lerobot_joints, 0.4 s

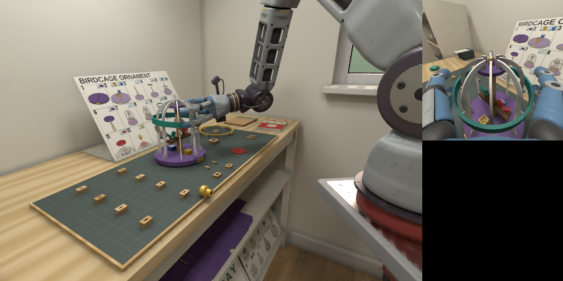R joints 70 43 121 98 79 -74, 697 -396 954, 98 15 -14, 15 -99 0, 126, tips 19 -81 142, 18 80 143, -18 81 143, -18 -81 143. Torso joints 378. Base. Camera 641 311 1105, -4 -94 -33, -100 5 -2
{"j1.pos": 70.1, "j2.pos": 43.2, "j3.pos": 120.7, "j4.pos": 98.4, "j5.pos": 79.2, "j6.pos": -73.7, "grip.pos": 100, "thumb_x.pos": 18.7, "thumb_y.pos": -81.4, "thumb_z.pos": 142.4, "index_x.pos": 18.4, "index_y.pos": 80.5, "index_z.pos": 142.8, "middle_x.pos": -18.4, "middle_y.pos": 80.7, "middle_z.pos": 142.8, "ring_x.pos": -18.4, "ring_y.pos": -81.0, "ring_z.pos": 142.6, "t1.pos": 378.0, "forward.pos": 0.0, "left.pos": 0.0, "turn_left.pos": 0.0}

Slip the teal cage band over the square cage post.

{"j1.pos": 69.4, "j2.pos": 40.2, "j3.pos": 121.5, "j4.pos": 97.2, "j5.pos": 73.7, "j6.pos": -72.6, "grip.pos": 100, "thumb_x.pos": 18.7, "thumb_y.pos": -81.5, "thumb_z.pos": 142.4, "index_x.pos": 18.4, "index_y.pos": 80.8, "index_z.pos": 142.6, "middle_x.pos": -18.4, "middle_y.pos": 73.4, "middle_z.pos": 145.4, "ring_x.pos": -18.4, "ring_y.pos": -73.4, "ring_z.pos": 145.3, "t1.pos": 378.0, "forward.pos": 0.0, "left.pos": -0.1, "turn_left.pos": 0.0}
